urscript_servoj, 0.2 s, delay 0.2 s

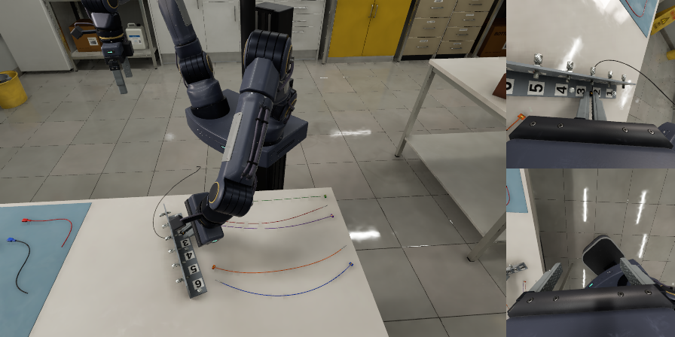R joints -42 11 -18 93 -15 85 64, 388 -133 255, 0 1 -100, -61 -79 0, 110. L joints 11 40 -21 81 35 63 115, 542 303 37, 18 -56 -81, -37 -80 47, 5. Torso joints 480. Camera 767 721 634, -57 -50 -66, -66 75 0
servoj([-0.7387, 0.1949, -0.3201, 1.6275, -0.2532, 1.4763, 1.1207]) # right
rq_move(0) # right
servoj([0.2004, 0.6970, -0.3594, 1.4091, 0.6147, 1.0973, 2.0059]) # left
rq_move(244) # left
set_torso([0.480])

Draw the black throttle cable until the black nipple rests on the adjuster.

servoj([-0.7388, 0.1941, -0.3201, 1.6285, -0.2530, 1.4761, 1.1208]) # right
servoj([0.1725, 0.7200, -0.3838, 1.3534, 0.5610, 1.1574, 2.0590]) # left
rq_move(245) # left
